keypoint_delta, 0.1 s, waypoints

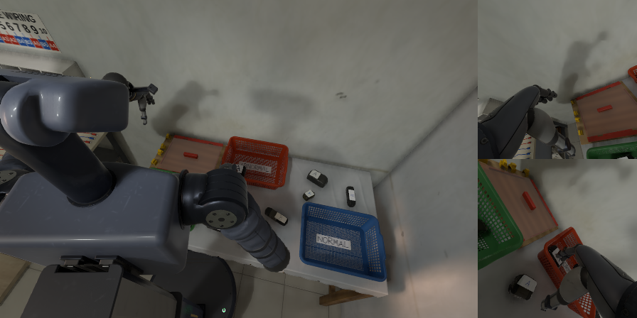R -31 891 538, 22 97 2, -12 0 99, 90, tips 15 -6 125, 24 99 126, 6 100 126, -10 40 66, -22 39 59. L -351 613 688, 0 100 0, 1 0 -100, 96, tips 15 12 123, 21 -106 124, 4 -106 125, -13 -107 122, -28 -104 102. Base. Camera 1780, 1 80 60, 100 -2 0

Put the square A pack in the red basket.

R494530481501500504500500495t500500500i500500500m500500500r500500499l500499500 L500501500 B500500500
